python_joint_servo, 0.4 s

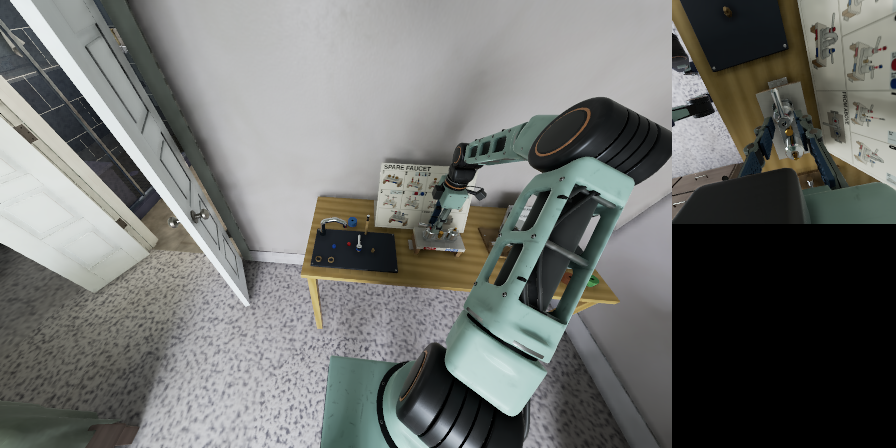R joints 33 49 25 84 -22 52 -92, 581 -162 127, 1 1 -100, 100 0 1, 37. Torso joints 299. Base. Camera -2 143 739, 66 7 -75, 10 -99 0
arm.servo_j([0.569, 0.849, 0.429, 1.463, -0.390, 0.912, -1.602])
arm.gripper.move(0.037)
torso.move(0.299)
base.move(0.000, 0.000, 0.000)

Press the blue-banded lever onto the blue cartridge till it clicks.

arm.servo_j([0.532, 0.758, 0.425, 1.497, -0.342, 0.963, -1.476])
arm.gripper.move(0.041)
